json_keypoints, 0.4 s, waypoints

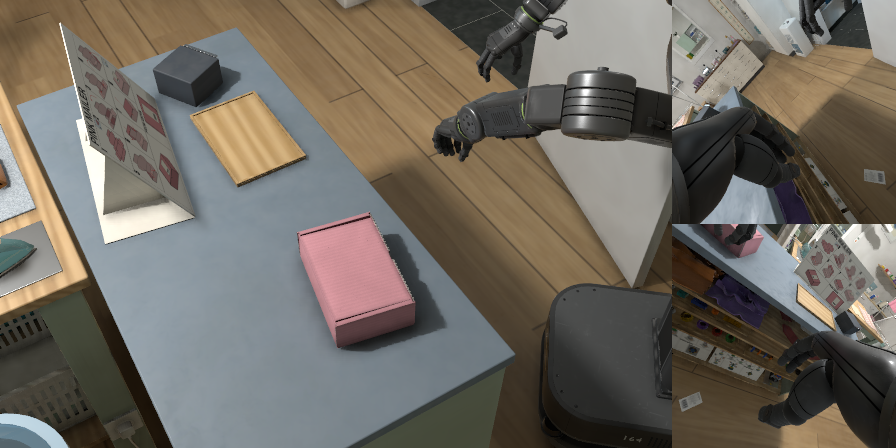R 443 -179 987, 0 0 -100, 91 42 0, 51, tips 13 8 105, 20 71 106, 5 71 106, -8 34 55, -18 33 50. L 505 90 988, -1 -1 -100, -57 82 0, 9, tips 13 -28 105, 18 -50 105, 3 -49 106, -10 -50 102, -23 -52 92. Base. Camera 454 1265 2089, 17 -64 -75, -98 -21 -5
{"right": {"points": [442.6, -179.4, 1106.6, 410.6, -194.2, 986.6, 474.7, -164.4, 986.6], "thumb": [12.9, 7.7, 104.9], "index": [20.3, 71.1, 105.7], "middle": [5.1, 70.9, 105.7], "ring": [-8.2, 34.3, 55.1], "little": [-17.9, 32.9, 50.2]}, "left": {"points": [505.8, 90.4, 1107.5, 496.9, 101.6, 987.5, 513.2, 78.0, 987.5], "thumb": [12.7, -28.3, 105.0], "index": [17.5, -49.7, 105.2], "middle": [3.2, -49.4, 105.6], "ring": [-10.5, -50.1, 102.0], "little": [-23.4, -51.6, 91.8]}, "base": [0.0, 0.0, 0.000]}

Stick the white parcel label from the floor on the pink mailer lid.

{"right": {"points": [442.4, -179.5, 994.1, 410.6, -194.3, 874.1, 474.5, -164.6, 874.2], "thumb": [13.0, 7.6, 104.9], "middle": [5.0, 70.7, 105.9], "ring": [-8.2, 34.4, 54.7], "little": [-17.3, 33.0, 49.4]}, "left": {"points": [505.8, 90.3, 994.7, 496.9, 101.6, 874.7, 513.3, 77.9, 874.7], "thumb": [12.4, -27.7, 105.0], "index": [17.5, -49.7, 105.0], "middle": [4.0, -49.9, 105.1], "ring": [-10.5, -50.3, 102.0], "little": [-23.2, -52.3, 91.8]}, "base": [0.1, 0.1, 0.000]}
